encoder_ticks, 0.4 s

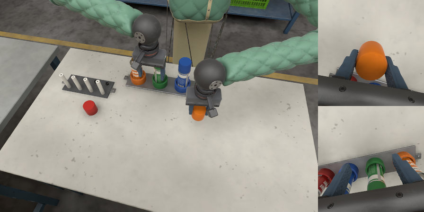R joints 107 51 -104 118 -82 84 -106, 677 -204 178, 0 1 -100, -15 -99 -1, 78. L joints 92 25 -92 94 -89 89 -111, 801 -15 129, 0 0 -100, 0 -100 0, 49. Torso joints 651. Base. Camera 1180 -114 764, -52 -7 -85, -9 100 -3
3267,2629,859,3394,1121,2999,844,78,3091,2336,1005,3122,1032,3057,788,49,651,0,0,2048

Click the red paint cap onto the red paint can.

3253,2715,837,3350,1090,3001,718,78,3115,2275,1024,3173,1060,3077,898,46,651,0,0,2048
